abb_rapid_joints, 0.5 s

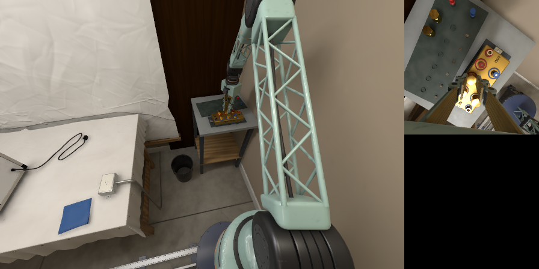R joints 12 57 85 0 37 -128, 902 -188 90, 0 0 -100, -90 -44 0, 28. Torso joints 254. Camera 55 194 859, 63 -13 -77, -20 -98 0
MoveAbsJ [12.2,57.4,85.3,0.2,37.3,-128.3], vmax, fine, tool0;
g_MoveTo 28.4;
Set_torso [253.9];

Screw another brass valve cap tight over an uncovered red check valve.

MoveAbsJ [12.2,57.3,85.4,0.1,37.2,-82.3], vmax, fine, tool0;
g_MoveTo 18.6;
